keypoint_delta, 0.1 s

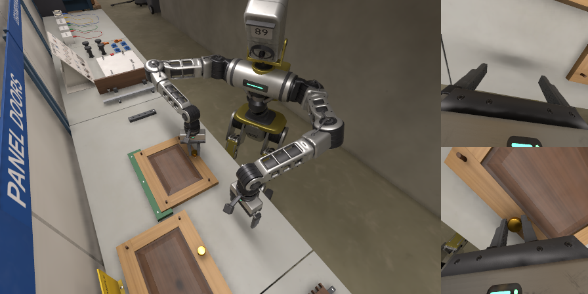R -114 768 674, 1 99 -15, -100 0 -5, 28. L 88 712 354, 0 100 0, -54 0 84, 110. Base. Camera 825, 1 73 68, 100 -1 0

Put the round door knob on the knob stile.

R500503500472500499528500501 L500500500 B500500500
